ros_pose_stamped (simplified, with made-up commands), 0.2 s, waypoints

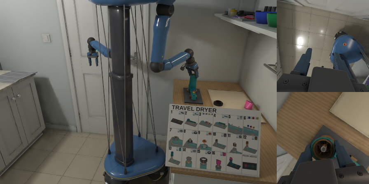R 433 -310 981, 43 -10 -90, -25 -97 -1, 58. L 81 564 990, 0 0 -100, 50 -87 0, 56. Base. Camera -1067 -945 1547, 70 58 -42, 64 -77 0
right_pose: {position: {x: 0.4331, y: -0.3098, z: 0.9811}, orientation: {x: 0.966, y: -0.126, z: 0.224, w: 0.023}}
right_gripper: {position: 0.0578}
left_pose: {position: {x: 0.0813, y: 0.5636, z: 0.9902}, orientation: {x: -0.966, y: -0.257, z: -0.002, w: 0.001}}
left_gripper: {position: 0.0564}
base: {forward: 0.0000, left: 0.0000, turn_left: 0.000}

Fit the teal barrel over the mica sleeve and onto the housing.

right_pose: {position: {x: 0.4319, y: -0.3089, z: 0.9839}, orientation: {x: 0.966, y: -0.126, z: 0.224, w: 0.024}}
right_gripper: {position: 0.0479}
left_pose: {position: {x: 0.0805, y: 0.5647, z: 0.9895}, orientation: {x: -0.966, y: -0.257, z: -0.002, w: 0.001}}
base: {forward: 0.0001, left: 0.0006, turn_left: 0.000}
